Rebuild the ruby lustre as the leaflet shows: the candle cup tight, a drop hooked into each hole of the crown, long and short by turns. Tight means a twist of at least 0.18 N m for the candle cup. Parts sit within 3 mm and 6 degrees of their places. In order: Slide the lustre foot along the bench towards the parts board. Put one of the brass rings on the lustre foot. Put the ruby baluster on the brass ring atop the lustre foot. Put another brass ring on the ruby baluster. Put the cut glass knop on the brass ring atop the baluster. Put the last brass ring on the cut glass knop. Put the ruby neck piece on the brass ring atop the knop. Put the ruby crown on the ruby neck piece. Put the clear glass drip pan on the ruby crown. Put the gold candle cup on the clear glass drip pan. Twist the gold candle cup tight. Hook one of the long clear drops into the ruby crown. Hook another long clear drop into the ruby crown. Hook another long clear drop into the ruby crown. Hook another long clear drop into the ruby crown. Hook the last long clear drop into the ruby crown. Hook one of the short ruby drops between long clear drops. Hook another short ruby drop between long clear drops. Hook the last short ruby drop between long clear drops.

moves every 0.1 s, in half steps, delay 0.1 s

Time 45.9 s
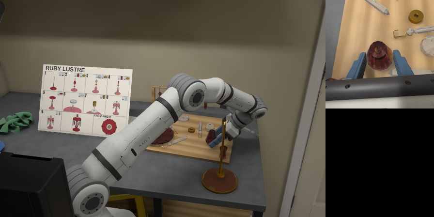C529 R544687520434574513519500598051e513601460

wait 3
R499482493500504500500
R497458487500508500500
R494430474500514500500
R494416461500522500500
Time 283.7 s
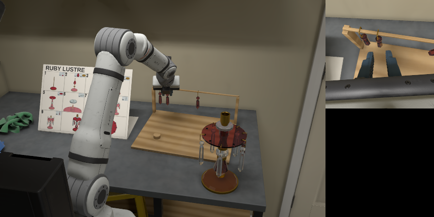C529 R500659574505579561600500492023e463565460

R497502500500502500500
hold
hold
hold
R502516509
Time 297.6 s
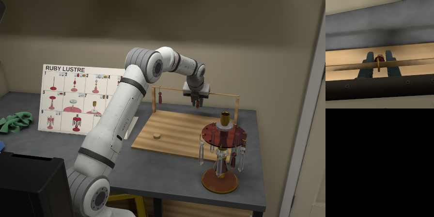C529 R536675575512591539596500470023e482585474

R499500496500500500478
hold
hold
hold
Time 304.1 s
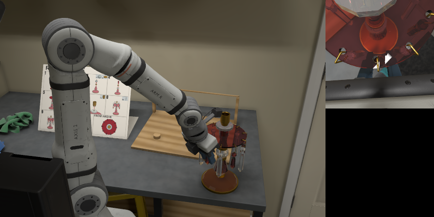C529 R533661458533591524560500420023e446549411

R498498494
R491480489
R483462483
R473446473497496505500
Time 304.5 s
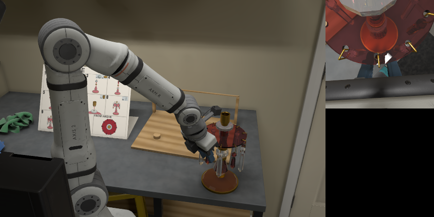C529 R531657457533591525560500420023e441548409

R463442468492490512500
R456444469486484517500
R453452474484480518503
R457460499489476515500
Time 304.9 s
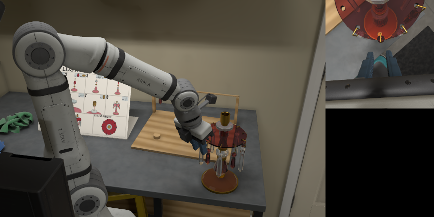C529 R522645452522596520567500426023e430549404

R466468528494470508500
R479476562502466499496
R486484584511464494500
R488488601518462490500
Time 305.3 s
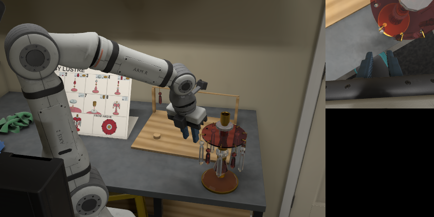C529 R517640463517596524582500443026e430549403

R488488611519460489506
R486488615521458491500
R486488615522458492500
R486486615525458495500
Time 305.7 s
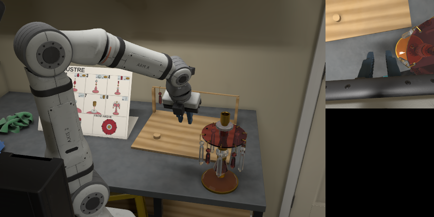C529 R514637486513590540595500469022e437549405

R485486614525458495500
R484488615526458497500
R482490616524460498500
R480496620523464499500
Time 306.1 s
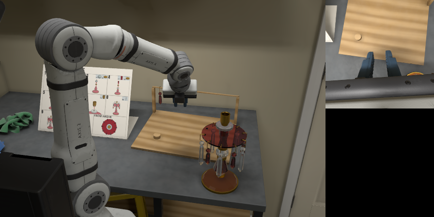C529 R511634510501582557600500498022e446549414

R476506624521468501500
R472520627520476502500
R470532626518484503500
R466544625515492503500
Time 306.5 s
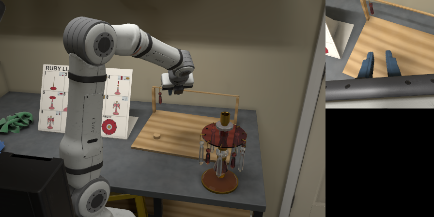C529 R505637536489575566599500516022e457552429

R464554623513500503500
R464566616508508501500
R464572607507514499500
R465572596504518499500
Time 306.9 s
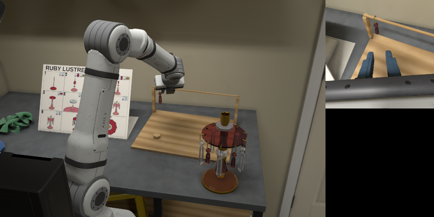C529 R498650561491571570599500513022e462558446

R470566582503518500500
R477552560503516500500
R487536537503510500500
R494518515
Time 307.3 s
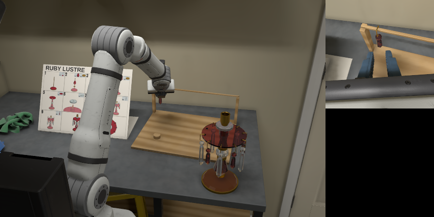C529 R492660575498570572600500503022e462564458

R498508501500502500500
R499504496500502500500
R499502496
R499506498
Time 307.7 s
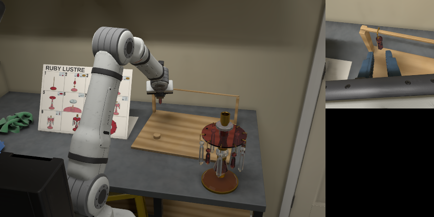C529 R492661575499570572600500501022e462565459

R499518511
R498532525
R500542534
R498540533
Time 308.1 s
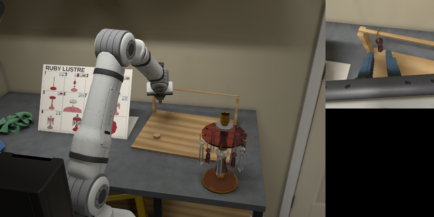C529 R492666580499570571600500502022e464569464

R499536530
R498532525
R499528521
R498524517
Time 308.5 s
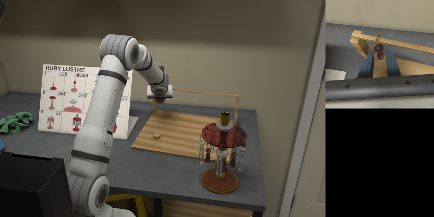C529 R492672587499570571600500501022e465574471

R498516507
hold
hold
R499500496500500500478
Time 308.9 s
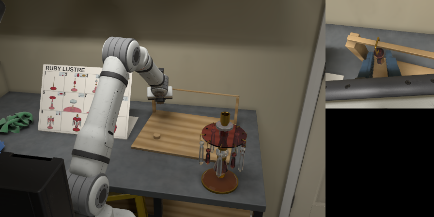C529 R492674588499570572600500501022e465575473

R499502496
hold
hold
hold
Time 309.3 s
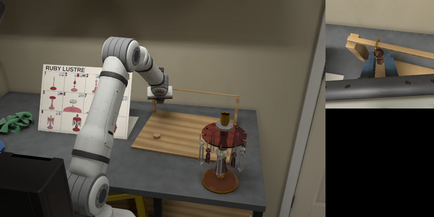C529 R492674589499570571600500501015e465575473

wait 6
R497504497
hold
hold
hold
R498490494
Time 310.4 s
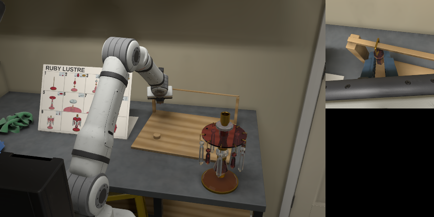C529 R492674589499570571600500501015e465576473

R498480491
R492482475502498499500
R487494456501494502500
R489498452501484502500
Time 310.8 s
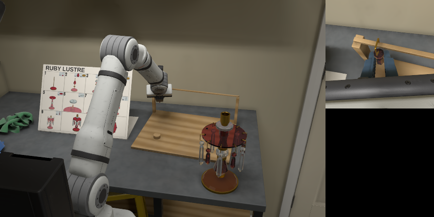C529 R491671585498570572600500503015e464572469

R494498455500472500500
R500498453500454500500
R499498446500440500500
R501496439500432500500
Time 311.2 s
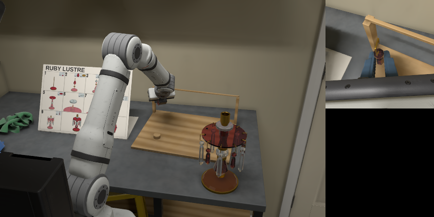C529 R490670576477570568595500532015e469571465

R502496436499428498500
R505496434499426498500
R505496431497426500500
R505494431497428500500
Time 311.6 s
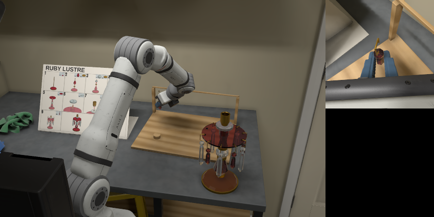C529 R491668563447570548567500574015e478575465

R507494430497428500500
R508494428500426500500
R511496429500426500500
R511496429499426498500
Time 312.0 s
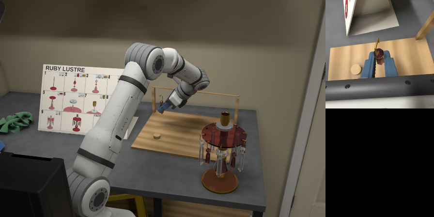C529 R493667549431570516522500598015e484581468

R513494427499426498500
R514494429499426498500
R517494429499426498500
R518494431499426498500
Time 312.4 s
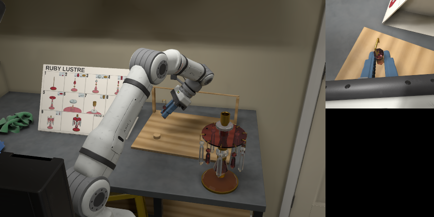C529 R495665536431571484477500597015e486584471

R519494432499426498500
R521494431499426498500
R523494434499426498500
R525492436499426498500
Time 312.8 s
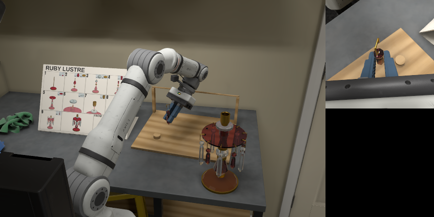C529 R501664521452571449427500569015e482585474

R527492439502426499500
R528492440502426499500
R530492442500426497500
R531492443499424498500
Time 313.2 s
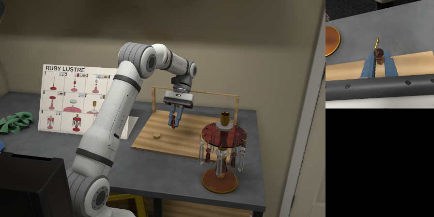C529 R506662509483571432403500524015e475578471

R533492446499424498500
R533492449502426499500
R532492450502426499500
R531490453500424497500
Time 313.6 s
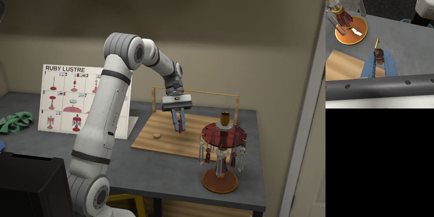C529 R513660498520571433404500472015e466568462

R531490456500424497500
R531492456500426500500
R528492456500428500500
R527492457502428499500
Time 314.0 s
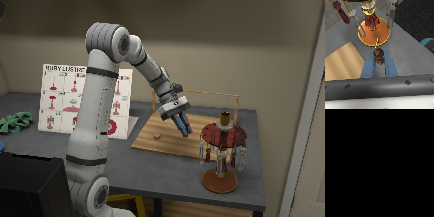C529 R520658489551571451431500427015e458558447

R525490461502432499500
R526492463500444500500
R527494467500458500500
R530498470500474500500
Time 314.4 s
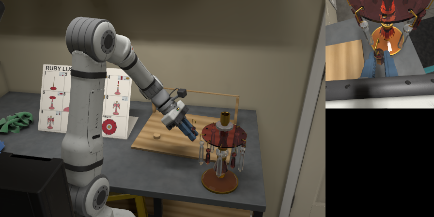C529 R525657482566571476466500406015e453552431

R531498472500488500500
R522500482500496500500
R508502491
hold
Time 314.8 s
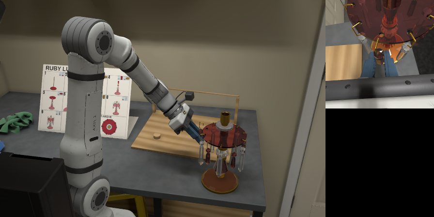C529 R530657479567571480472500404015e453551428

hold
R500500497
R503500495
R508500494500502497500
R511502491
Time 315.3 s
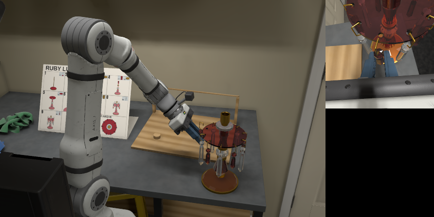C529 R530657478567571480472500404015e453551428

R511502491
R510502490500502500500
R508502491499502498500
R506506495499502498500
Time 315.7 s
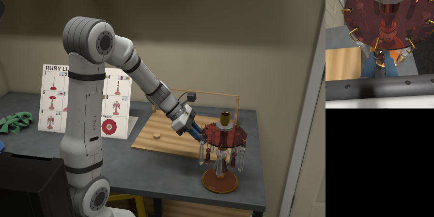C529 R532657477568570479470500405015e454551428

R502510496
R500510497
R500510497
R500512497
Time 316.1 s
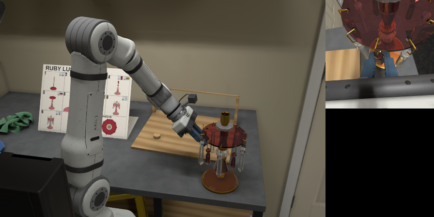C529 R533658477568570478470500405015e455552430

R500512497
R499512498
R499510498
hold
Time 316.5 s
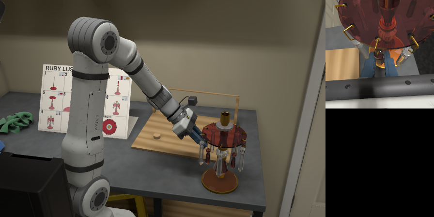C529 R533660477568570478469500405015e456552431

R500502497
hold
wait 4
R500502497500500500514
R500502497500500500508
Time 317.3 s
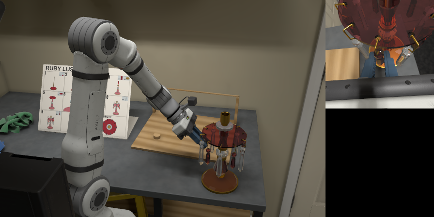C529 R533660477568570478469500405015e456552431

hold
hold
R492494499
R478478505
